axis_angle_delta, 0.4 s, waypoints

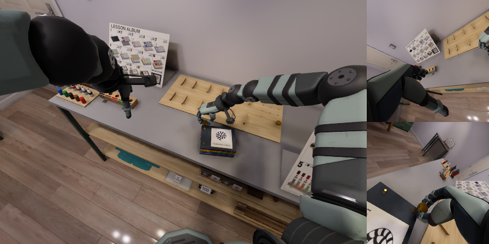R 559 -209 896, 0 0 -100, 51 86 0, 20, tips 13 22 105, 20 55 105, 6 54 105, -9 35 51. L 475 60 1152, 0 0 -100, -100 0 0, 81, tips 13 10 103, 18 -89 104, 3 -89 105, -11 -90 102. Base. Camera 129 -18 1458, 62 -13 -77, -21 -98 0

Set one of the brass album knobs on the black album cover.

right position: -0.3 0.2 -1.0; rotation: 0.71 -0.05 -0.70 0.7; gripper: 0.5; thumb: 0.1 0.5 -0.1; index: -0.1 -0.4 -0.1; middle: 0.0 -0.1 0.0; ring: 0.0 0.0 -0.1
left position: 0.0 0.0 0.0; rotation: -0.80 0.59 0.09 0.1
base: 0.0 0.0 0.0
